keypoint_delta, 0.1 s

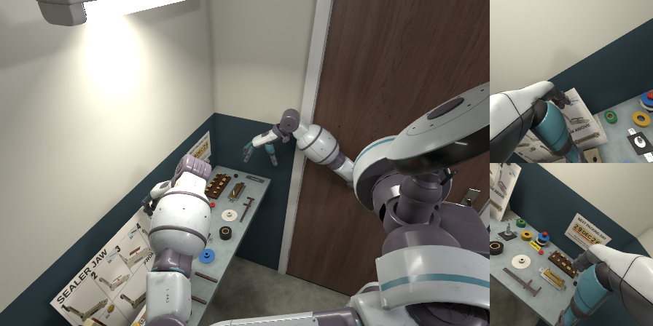R 85 808 1094, 0 100 0, -97 0 24, 119, tips 21 -14 152, 30 130 154, 6 130 155. L -250 734 684, 0 100 0, 97 0 -24, 119, tips 21 13 152, 30 -130 154, 6 -130 154. Base. Camera 1884, 1 60 80, 100 -1 0

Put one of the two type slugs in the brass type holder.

Ri499500500m500498500
